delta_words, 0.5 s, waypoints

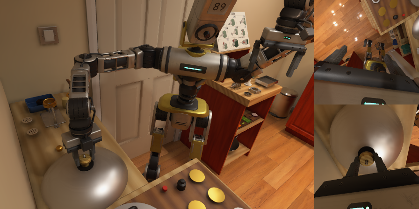R -192 564 512, 0 100 0, 79 0 62, 42. L 384 226 626, 0 100 0, -99 0 15, 110. Base. Camera 656, 5 53 85, 100 -10 0

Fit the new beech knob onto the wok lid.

R down 1 tipaway 0 open 10 L right 0 B500500500
